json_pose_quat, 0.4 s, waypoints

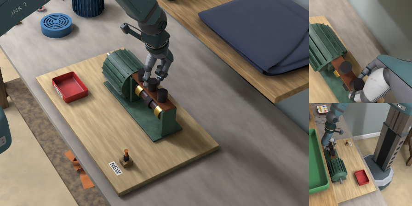R 656 3 1019, -37 2 -93, 93 -4 -37, 22, tips 16 21 125, 15 72 125, 6 44 65. Camera -200 -739 1979, 56 48 -68, 67 -74 3
{"arm": {"position": [0.656, 0.003, 1.019], "rotation": [0.138, -0.709, -0.680, 0.128], "gripper": 0.022, "thumb": [0.016, 0.021, 0.125], "index": [0.015, 0.072, 0.125], "middle": [0.006, 0.044, 0.065]}}

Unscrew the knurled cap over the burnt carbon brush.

{"arm": {"position": [0.654, -0.001, 1.019], "rotation": [0.219, -0.885, -0.411, -0.022], "gripper": 0.023, "thumb": [0.015, 0.021, 0.125], "middle": [0.006, 0.044, 0.073]}}
